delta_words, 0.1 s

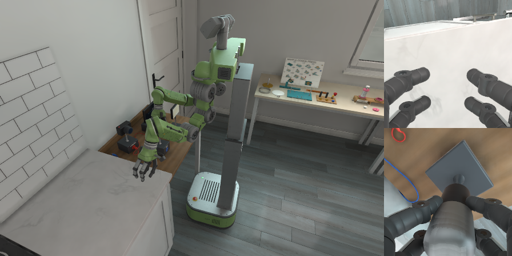R -233 905 1204, -6 96 -28, 83 20 52, 24, tips 20 -12 145, 18 27 146, -18 21 146, -18 -11 144. L -231 801 701, -25 91 -34, -45 -42 -79, 40, tips 18 28 146, 18 -28 146, -18 -28 147, -18 28 147. Base. Camera 1111, 0 60 80, 100 0 0

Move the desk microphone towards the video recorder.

R left 1 down 4 away 4 tipaway 0 close 15t498532480i500450470m500454469r500542468 L right 1 tipaway 0 open 1t500500500i500500500m500499500r500500500 B500500500
